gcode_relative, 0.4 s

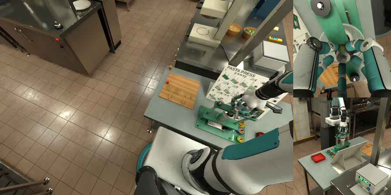R 457 -163 272, -3 1 -100, -27 96 1, 39, tips 0 -27 146, 25 -9 146, 16 23 147, -17 23 146, -26 -8 146. Base. Camera 1 213 890, 43 19 -88, 41 -91 0

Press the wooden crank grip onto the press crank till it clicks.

G91 G1 X-0.8 Y-0.5 Z38.1 A0.0 B0.0 C0.0 S38.6
M100 (middle) -0.3 -1.1 -0.3
